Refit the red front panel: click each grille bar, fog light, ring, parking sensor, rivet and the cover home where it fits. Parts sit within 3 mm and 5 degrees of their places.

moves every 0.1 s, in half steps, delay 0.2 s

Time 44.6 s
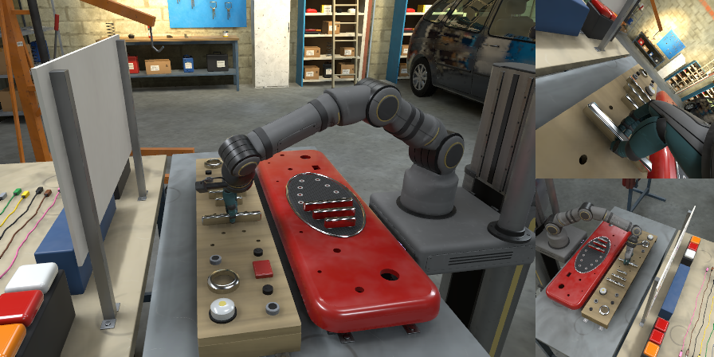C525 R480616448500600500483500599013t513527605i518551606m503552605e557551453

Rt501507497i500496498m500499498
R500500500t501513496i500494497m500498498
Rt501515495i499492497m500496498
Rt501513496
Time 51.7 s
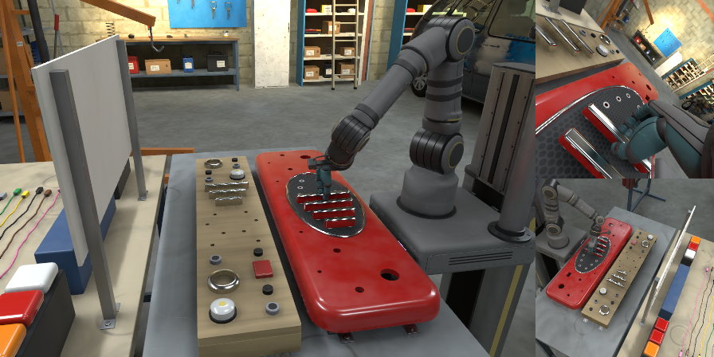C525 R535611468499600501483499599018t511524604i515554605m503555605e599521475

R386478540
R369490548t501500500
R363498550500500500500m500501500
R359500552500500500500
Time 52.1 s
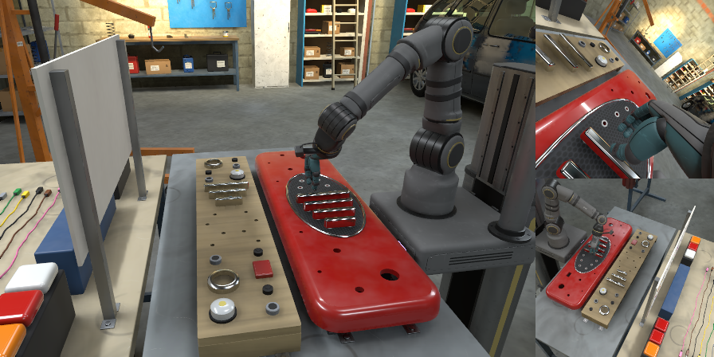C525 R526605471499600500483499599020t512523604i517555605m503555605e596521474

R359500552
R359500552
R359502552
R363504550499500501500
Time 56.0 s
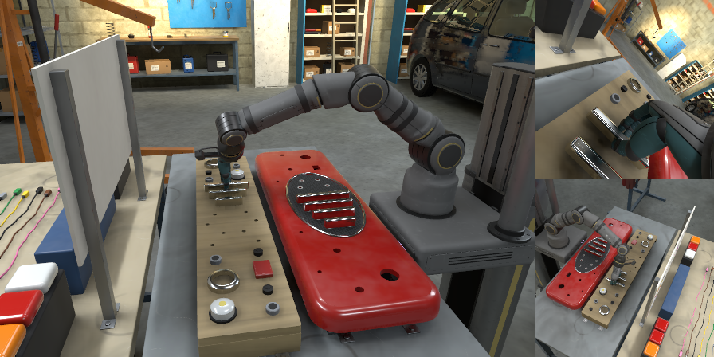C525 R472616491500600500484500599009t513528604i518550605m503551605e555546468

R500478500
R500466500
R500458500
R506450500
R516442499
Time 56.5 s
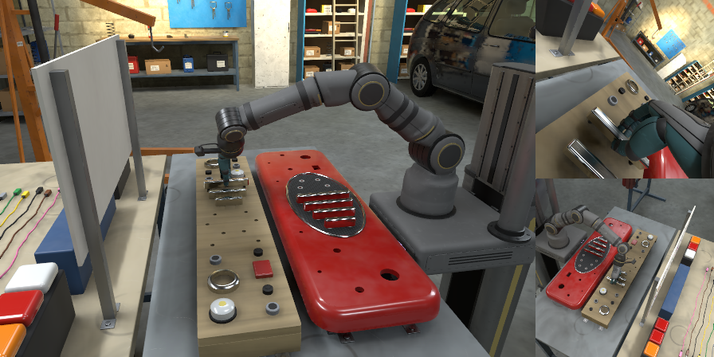C525 R472612491500600500484500599009t513528604i518550605m503550605e555545468

R544442494
R577448488501500499500
R607464481
R625480478
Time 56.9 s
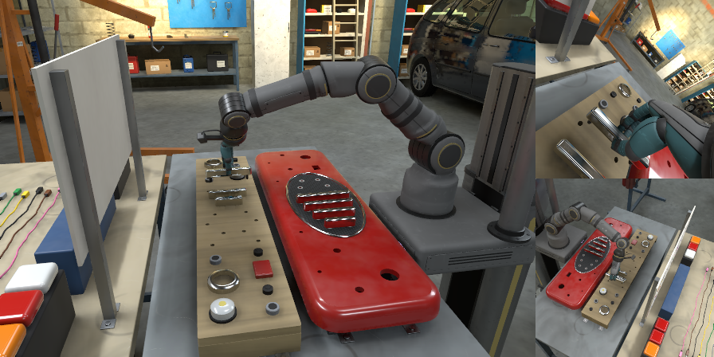C525 R477603490500600500484500599009t513528604i518550605m503550605e561539468

R635492476501500499500
R636498475
R638500476
R636500475
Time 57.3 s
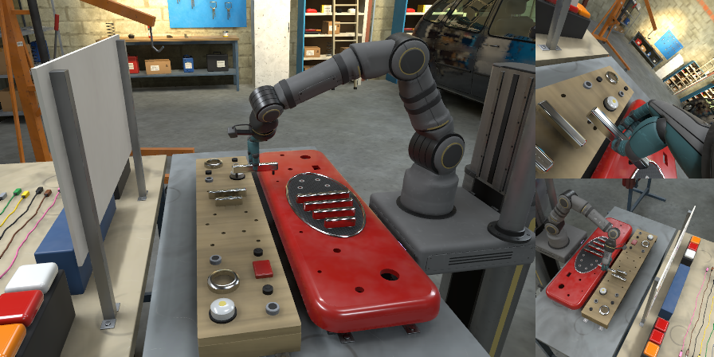C525 R495600487499600501483499599009t513528604i518550605m503550605e574529469

R635500476501500499500
R632502476
R619506480
R601512484
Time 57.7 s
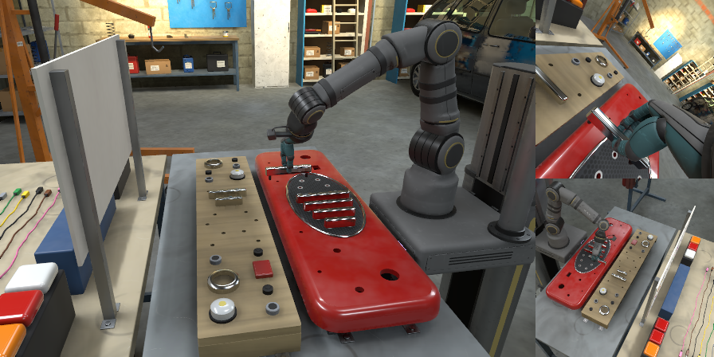C525 R517600483499600501483499599009t513528604i518550605m503550605e591522474

R570520489
R541524494
R518520496
hold
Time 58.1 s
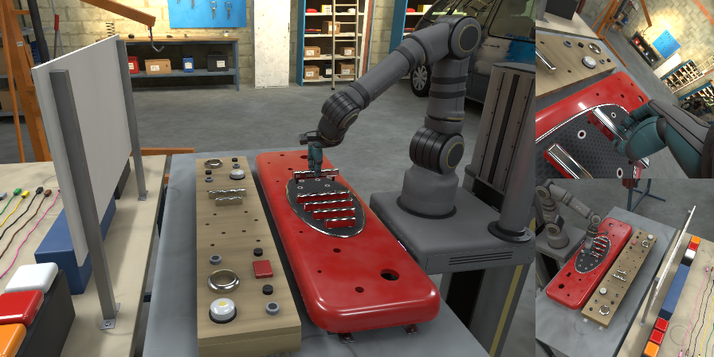C525 R533603480499600502483498599009t513528604i518550605m503550605e604520480

R500504500
hold
hold
hold
hold
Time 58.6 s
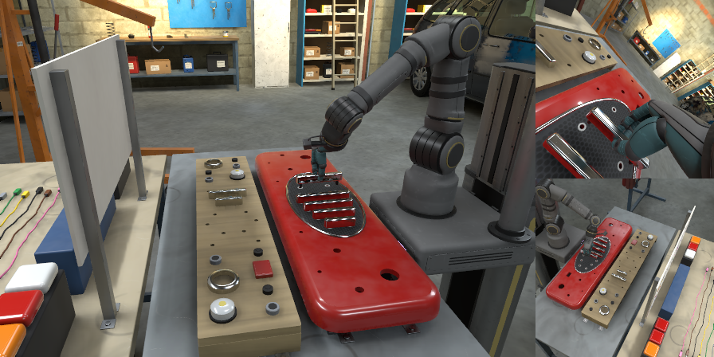C525 R534604480500600502483498599009t513528604i518550605m503550605e604520480

R499502499
R499506499
R499510496500502500500
R499512496
R499514493
R499514493500502503500
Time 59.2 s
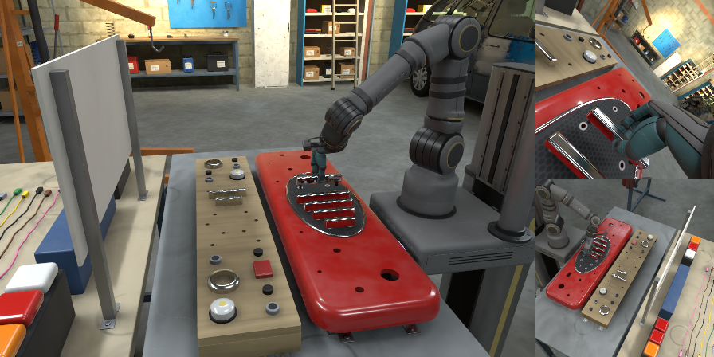C525 R534605479500600502484498599009t513528604i518550605m503550605e604520480

R499514496
R499514501
R497514506
R498514507
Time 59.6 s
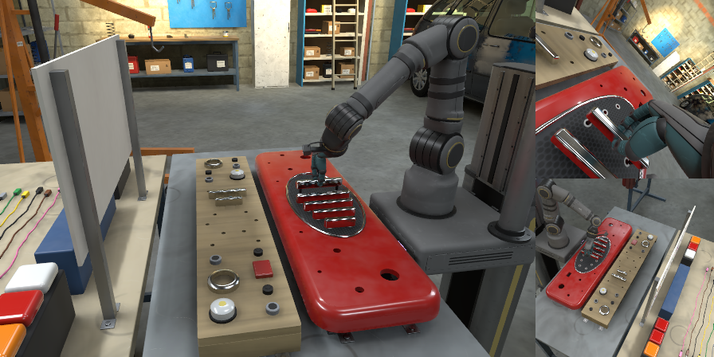C525 R534608478499600502485498599009t513528604i518550605m503550605e602521479

R497512506
R499512501
R499512501
R500514500
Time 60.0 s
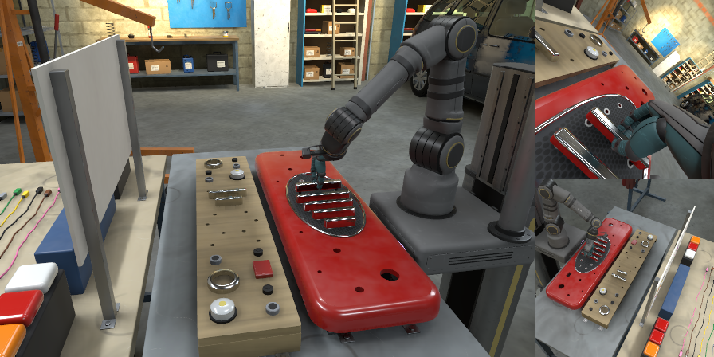C525 R533610479499600502485498599009t513528604i518550605m503550605e601521478

hold
hold
R499502501
hold
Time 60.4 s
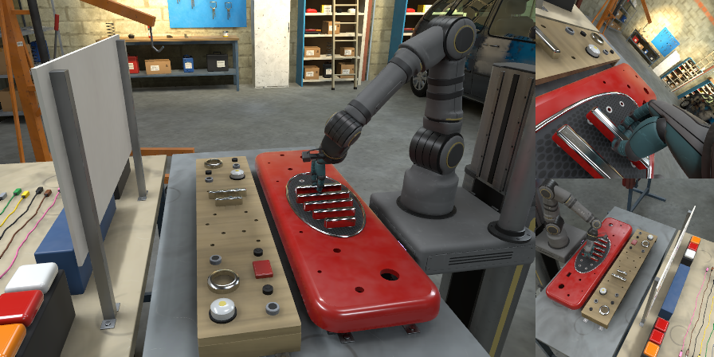C525 R533612479498600502485498599009t513528604i518550605m503550605e600521477

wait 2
R499504501t503520492i499486494m501493497
R499508501t504528487i498480491m501490496
R499512501t504529486
R499516501
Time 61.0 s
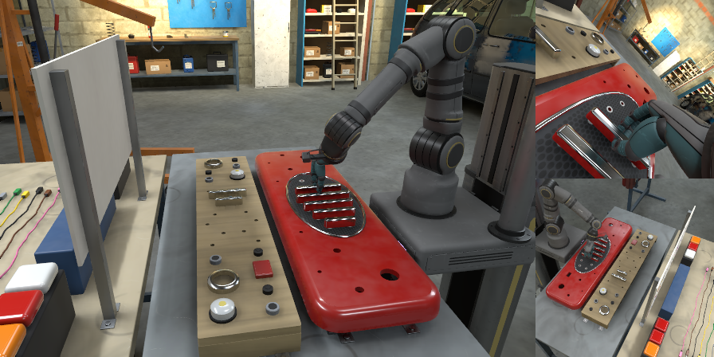C525 R533612479498600502485498599008t513528604i519549605m504550604e600521477

R497518500i497481490
R497520500
hold
R499518501
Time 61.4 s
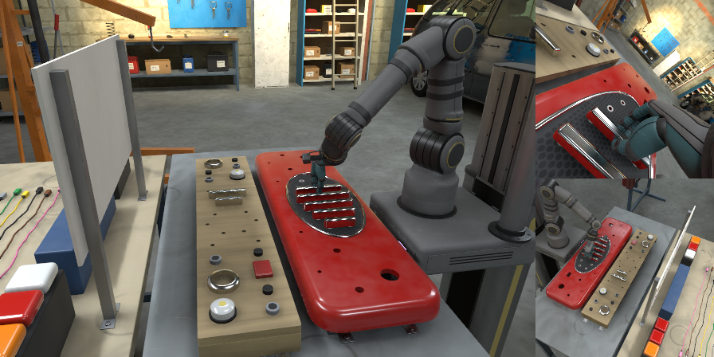C525 R533613479498600502485498599008t513529604i519549605m504549604e599521477

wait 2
R499510501t503523490i499486494m500493497
R499502501t501508497i500495498m500497499
R499498501t500499500i500501500m500501500
R499496501t500499500i500501500m500501500
Rt500499500i500502500m500502500
R499496501t500499500i500502500m500502500
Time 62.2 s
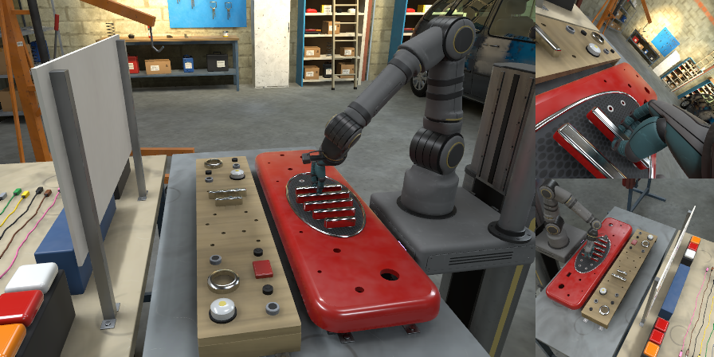C525 R533613479498600502485498599011t513527604i518550605m504551604e600521477

R499496501t500498500i500502500m500502500
R499492501i500501500
R499478501
R493466501t500498500i500502500m500502500
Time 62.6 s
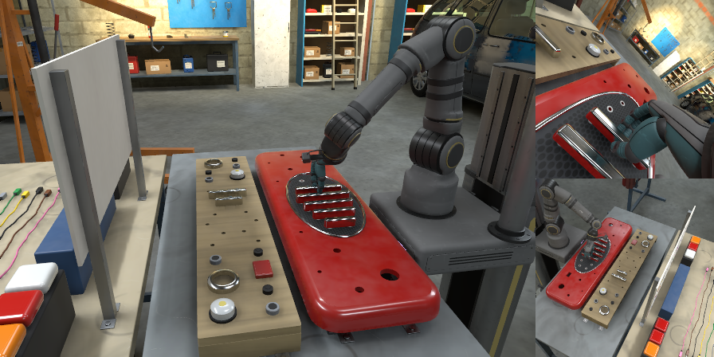C525 R533612479499600502485498599015t512525604i518552605m504553605e600521477

R465460501i500503500
R429464501m499502501
R394478502i500502501
R375488503499500499500
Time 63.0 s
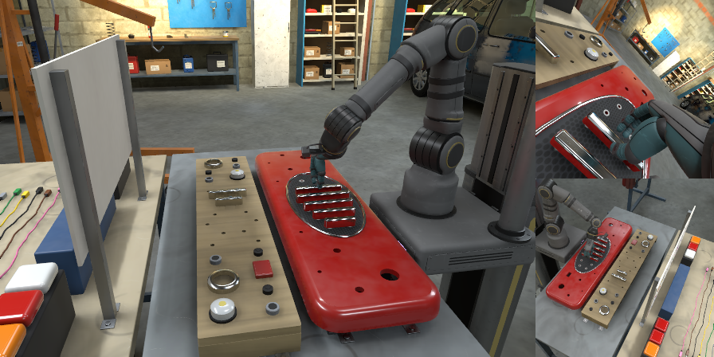C525 R531607479498600501485498599019t512523604i518555605m504555605e600521477

R366496504499498499500
R364500505
R363500504
R363502504499498501500
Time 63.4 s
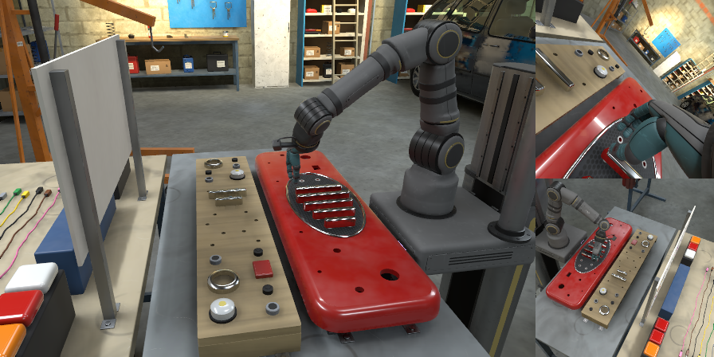C525 R515605479500600501485499599021t512523604i518556606m503556606e589523472

R364502502
R368504504499498501500
R384512503
R404518503
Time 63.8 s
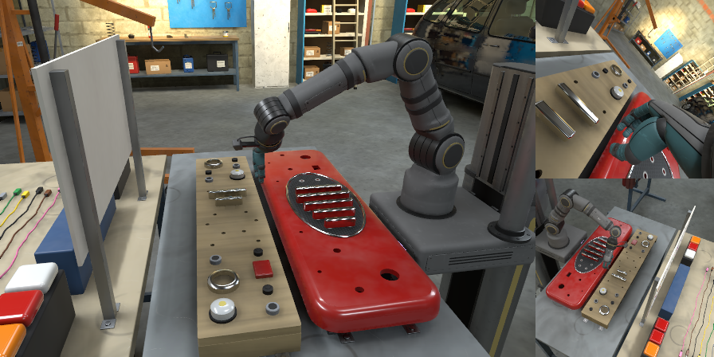C525 R493605479500600501484499599021t512523604i518556606m503556606e572531466

R433526503
R460526502
R482520501
hold
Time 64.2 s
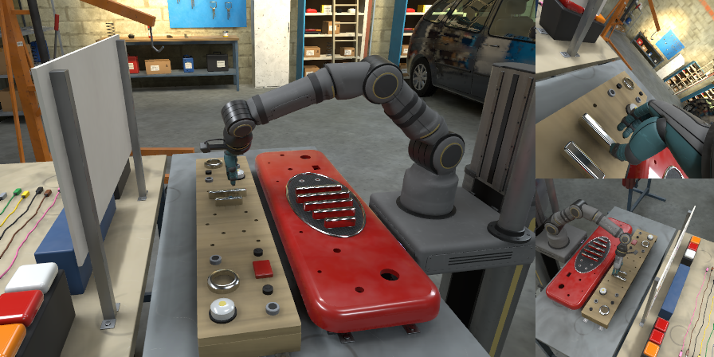C525 R477607480501600500484500599021t512523604i518556606m503556606e559542465

hold
hold
hold
hold
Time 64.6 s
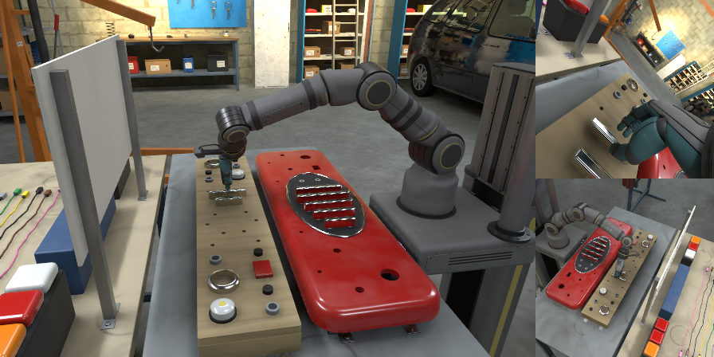C525 R474610480500600500484500599021t512523604i518556606m503556606e557544464

hold
R500514503
R500526506
R500536506e493508507
R501534504
hold
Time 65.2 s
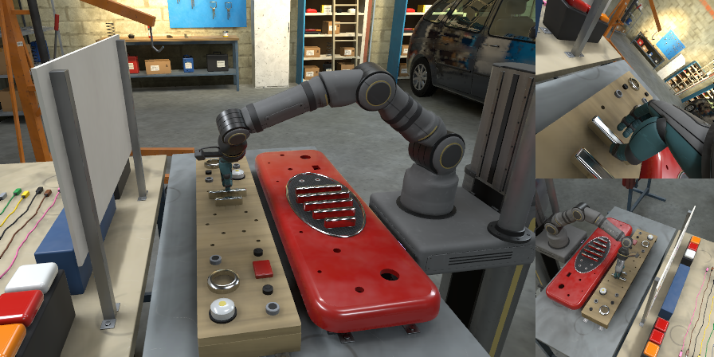C525 R474613480500600500484500599021t512523604i518556606m503556606e556545464

R501512501
hold
Rt500502501i500496500m500497500
Rt500504501i500494500m500494500
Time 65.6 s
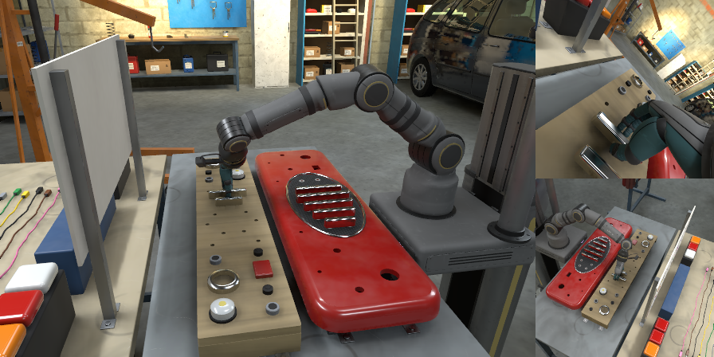C525 R474616480500600500484500599021t512523604i518556606m503556606e556546465

Ri500494500
Rt500506500i499493500m500494500
Ri499493500m500494500
Rt501505499i500497499m500498499
